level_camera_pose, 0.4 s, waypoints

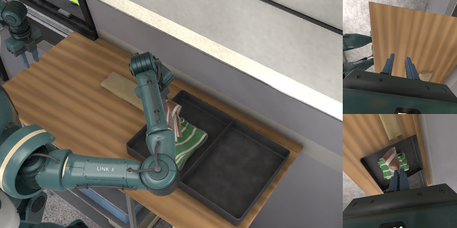R -25 1064 928, 22 93 28, 68 -35 65, 4. L -479 1134 1156, 1 100 1, 67 -1 74, 30. Base. Camera 1290, 0 78 63, 100 0 0
R494766482522593528568465565004 L380783539501600501567499574030 B500500500

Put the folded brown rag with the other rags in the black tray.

R510772488530587538553451569000
